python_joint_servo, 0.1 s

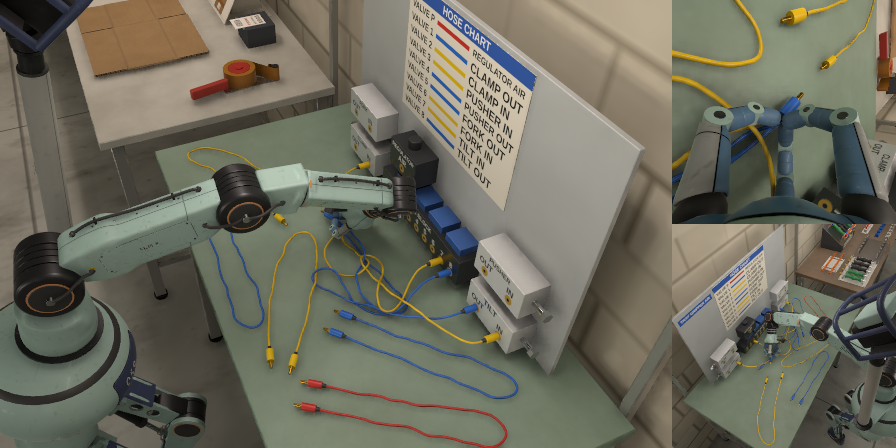R joints -18 62 41 36 93 -65, 496 339 25, -53 48 -69, 33 87 35, 4, tips 0 -13 133, 7 3 130, -7 6 131. Torso joints 220. Base. Camera 485 -798 1105, 1 72 -70, 100 -2 0
arm.servo_j([-0.320, 1.080, 0.719, 0.627, 1.623, -1.134])
arm.gripper.move(0.004)
arm.move_thumb(0.000, -0.013, 0.133)
arm.move_index(0.007, 0.003, 0.130)
arm.move_middle(-0.007, 0.006, 0.131)
torso.move(0.220)
base.move(0.000, 0.000, 0.000)

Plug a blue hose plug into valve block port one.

arm.servo_j([-0.318, 1.021, 0.778, 0.655, 1.600, -1.115])
arm.gripper.move(0.000)
arm.move_thumb(0.000, -0.008, 0.129)
arm.move_index(0.003, 0.002, 0.128)
arm.move_middle(-0.002, 0.001, 0.128)
